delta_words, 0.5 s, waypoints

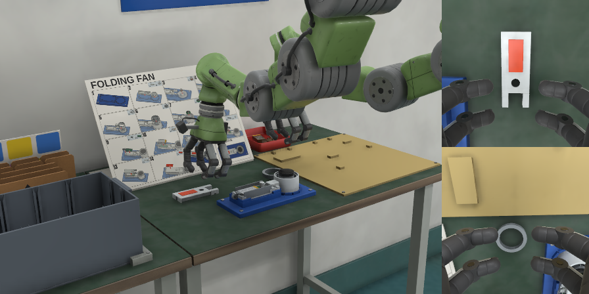R 159 457 1438, 0 100 0, 55 0 -83, 33, tips 19 -24 130, 18 24 131, -18 24 130, -18 -25 130. L -55 500 1315, -14 98 -11, -55 1 84, 45, tips 19 31 131, 18 -30 131, -18 -30 130, -18 30 131. Base. Camera 1327, -1 31 95, 100 3 0

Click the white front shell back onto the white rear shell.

R right 1 up 2 away 7 cw 1 close 1t500500500i500500500m500500500r500500500 L left 1 down 9 near 1 tipaway 1 open 1t500500500i500500499m500500500r500500499 B500500500
